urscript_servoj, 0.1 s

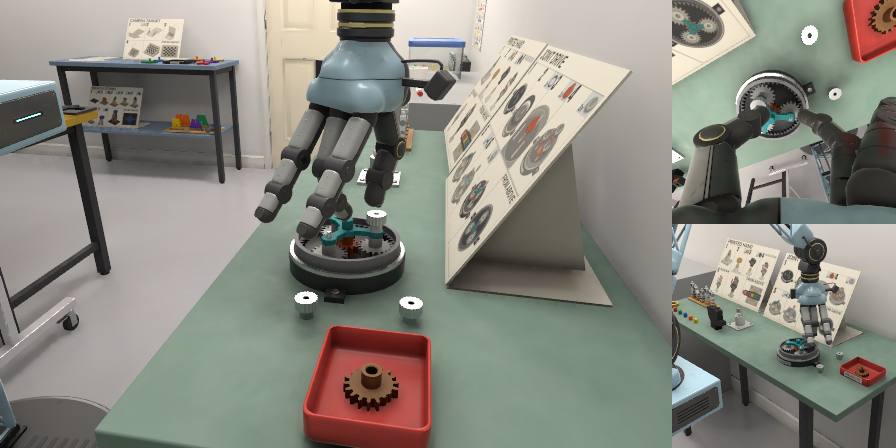R joints -30 35 -35 112 27 43 104, 665 7 113, -1 0 -100, -57 -82 1, 37, tips 0 -31 176, 30 122 160, 0 29 177, -30 121 160. Torso joints 471. Camera 681 -533 313, -7 91 -40, 100 8 1
servoj([-0.5219, 0.6055, -0.6133, 1.9475, 0.4772, 0.7436, 1.8109])
rq_move(193)
set_thumb([0.000, -0.031, 0.176])
set_index([0.030, 0.122, 0.160])
set_middle([0.000, 0.029, 0.177])
set_ring([-0.030, 0.121, 0.160])
set_torso([0.471])

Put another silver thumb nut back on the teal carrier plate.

servoj([-0.4334, 0.5722, -0.5268, 1.9767, 0.4062, 0.7072, 1.5031])
set_thumb([0.000, -0.032, 0.176])
set_index([0.030, 0.125, 0.156])
set_middle([0.000, 0.029, 0.178])
set_ring([-0.030, 0.126, 0.156])
